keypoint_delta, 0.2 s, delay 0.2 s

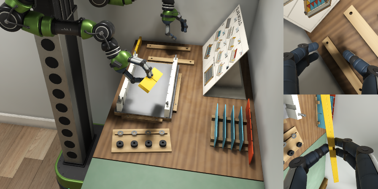R 17 749 992, 85 37 -37, 44 -89 10, 6, tips 0 -10 144, 12 13 146, -12 13 146. L 190 849 1500, 47 88 3, -72 40 -56, 48, tips 0 33 145, 12 -32 147, -12 -32 147. Base. Camera 1833, 0 64 76, 100 0 0

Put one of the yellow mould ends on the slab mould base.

R495484487483548563482570582t500524486i500476488m500479490 L500500500497502498504499503t500500500i500500500m500500500
